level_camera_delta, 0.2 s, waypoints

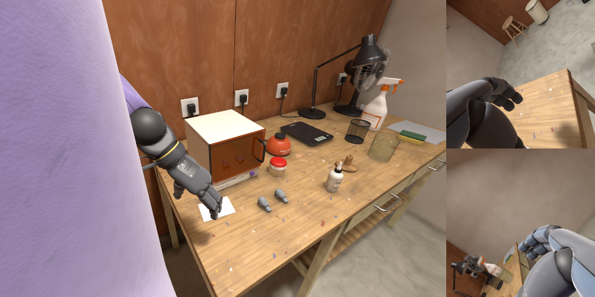R 304 163 -4, -2 0 100, 99 12 2, 83, tips 17 -11 104, 26 92 107, 7 92 107. L -62 342 310, 2 98 19, -91 -6 41, 83, tips 17 11 104, 26 -92 107, 7 -92 107. Camera 475, 0 53 85, 100 0 0

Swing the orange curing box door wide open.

R500500500500500500500 L506494523517508502500i500500500m500500500
